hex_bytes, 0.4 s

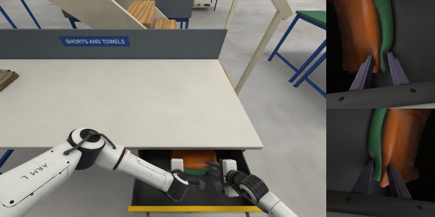R 238 703 208, -19 85 49, 0 -50 87, 35. L 76 706 212, 12 86 49, 0 49 -87, 35. Base. Head 0 49. Camera 1356, 0 76 65, 100 0 0

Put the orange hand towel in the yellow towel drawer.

7FB8218008088097FDFFA7FF7E07FE81080F80FFFD800800800800800
